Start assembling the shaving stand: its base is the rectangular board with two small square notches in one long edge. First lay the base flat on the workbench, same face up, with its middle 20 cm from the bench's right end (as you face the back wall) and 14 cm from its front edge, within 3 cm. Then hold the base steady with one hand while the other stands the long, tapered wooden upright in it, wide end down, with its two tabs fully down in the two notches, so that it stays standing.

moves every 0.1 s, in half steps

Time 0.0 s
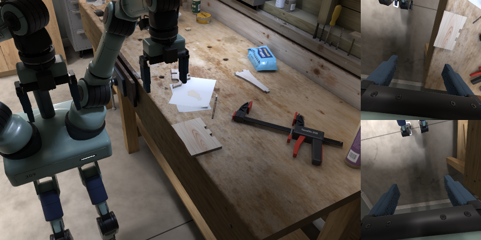C538 R429612402500600500590500544094e370590430 L493613432500600500590500544094e458588489

L500500500500500500460
L502504501500498500460
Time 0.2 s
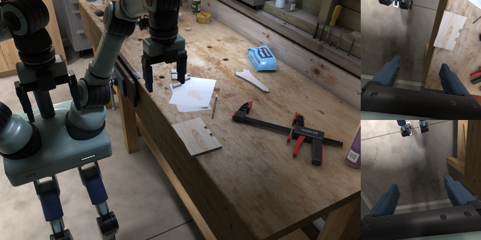C538 R429612402500600500590500544094e370590430 L493613432500600500590500544067e458588489

L505510503499494497460
L512520508498488495479
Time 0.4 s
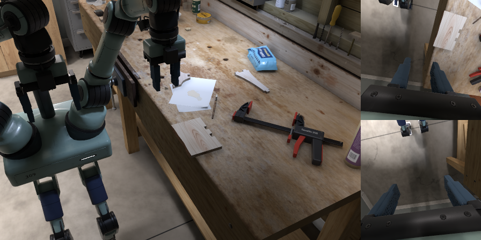C538 R429612402500600500590500544094e370590430 L493614432501600500589499545032e457588489

L521532512497480492500
L529544518496472489500
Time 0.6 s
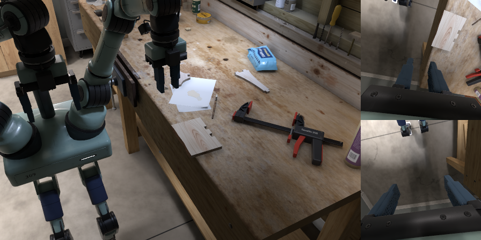C538 R429612402500600500590500544094e370590430 L495616433503600499586498550033e456587491

L534556521495464487500
L540562523494460484500
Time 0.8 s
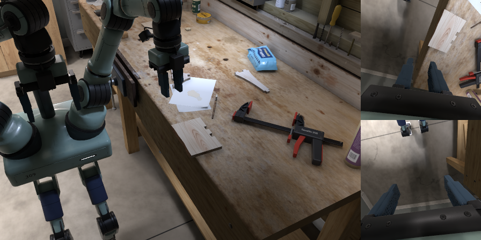C538 R429612402500600500590500544094e370590430 L498621435507600498580495559033e455586494

L543564527493458483500
L543566530493458483500
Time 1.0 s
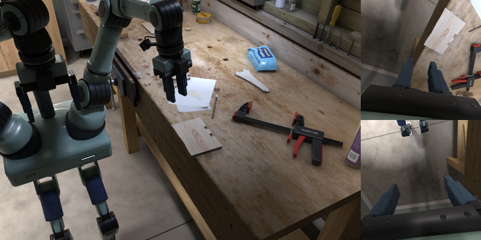C538 R429612402500600500590500544094e370590430 L502626437512599498572493569033e453586497

L543566530493456483500
L543566531493456483500
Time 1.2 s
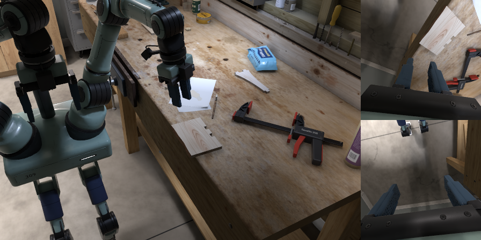C538 R429612402500600500590500544094e370590430 L505632439517598498563491577033e451585500

L544564532493456481500
L542564533495458482500
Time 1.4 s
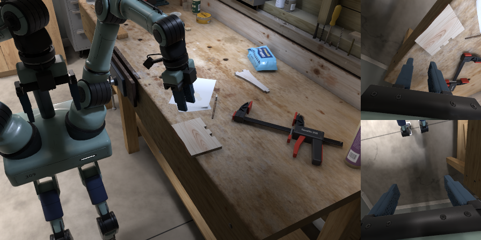C538 R429612402500600500590500544094e370590430 L509637442522597498552490585033e450584502

L543564536495458482500
L540564537494458484500
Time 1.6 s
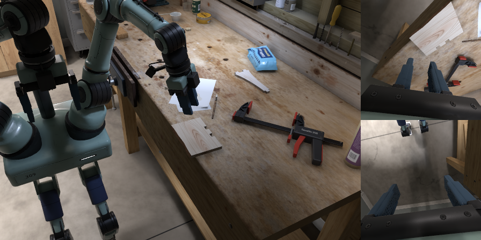C538 R429612402500600500590500544094e370590430 L512643445527596500541488591033e449584503

L540564537493458483500
L539562539493456483500
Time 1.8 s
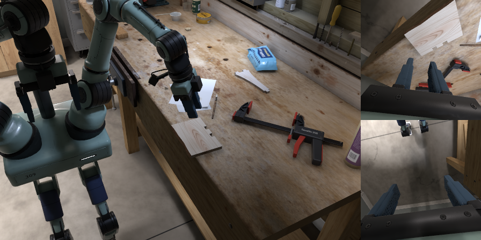C538 R429612402500600500590500544094e370590430 L516648448532595502529489595033e448584503

L541562540493456483500
L540562541493456483500
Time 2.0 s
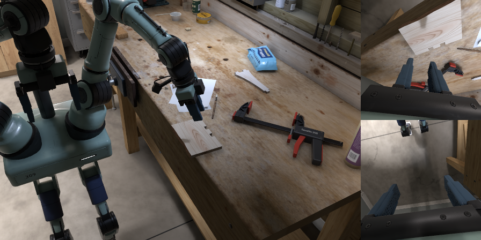C538 R429612402500600500590500544094e370590430 L519653451536593504516490598033e448584503

L538562540495458482500
L536562541495458482500
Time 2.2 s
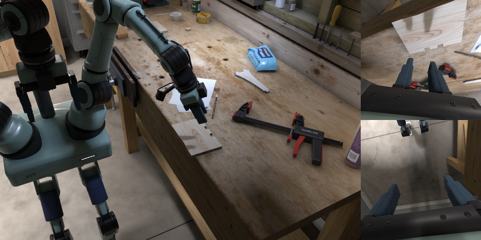C538 R429612402500600500590500544094e370590430 L522658455540591507503491600033e449584503

L535562543495458482500
L535562543493458483500
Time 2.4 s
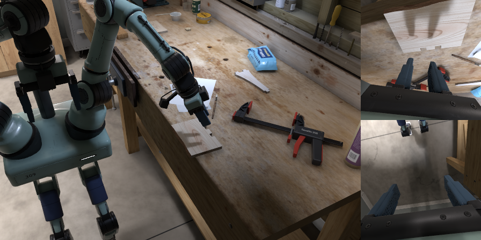C538 R429612402500600500590500544094e370590430 L525664458543590511491492599033e450584502

L534562545493458483500
L531556541494460484500
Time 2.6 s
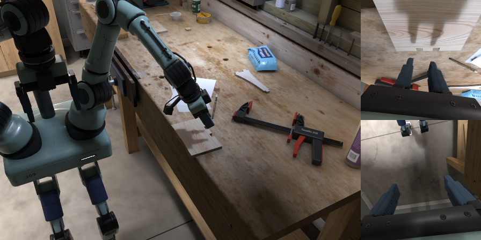C538 R429612402500600500590500544094e370590430 L528669462546588514479495598033e451585500

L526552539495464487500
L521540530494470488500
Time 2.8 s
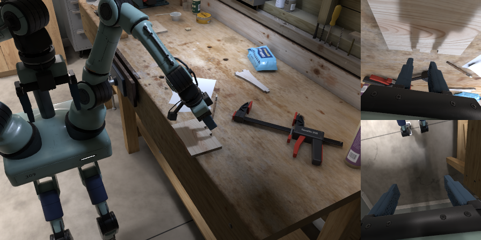C538 R429612402500600500590500544094e370590430 L530673465547586518469497595033e453586499

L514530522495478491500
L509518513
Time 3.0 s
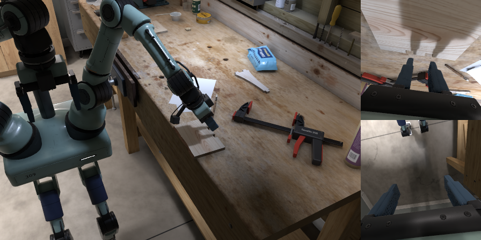C538 R429612402500600500590500544094e370590430 L531675467548585520463500593033e455586498

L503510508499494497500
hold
